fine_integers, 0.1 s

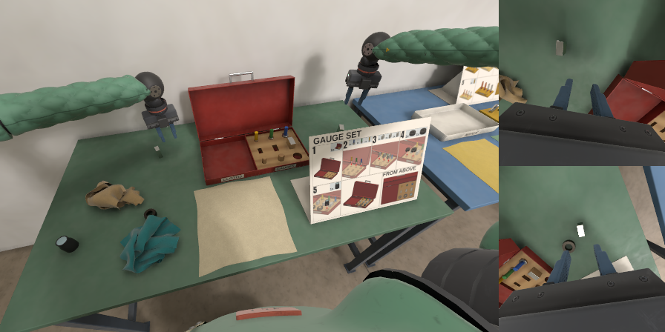R 780 -634 184, -1 0 -100, -38 -92 1, 44. L 819 131 122, 0 0 -100, 24 -97 0, 35. Base. Head -14 49. Camera 141 -23 664, 63 -16 -76, -25 -97 0
78002,-63357,18429,30763,-6155,-132,4400,81928,13078,12192,31132,3842,1,3484,0,0,0,-2490,8491

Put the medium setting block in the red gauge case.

78478,-63298,14019,30682,-6556,-11,4100,83498,17082,11139,31119,4070,-4,3476,2,-4,-4,-2490,8489
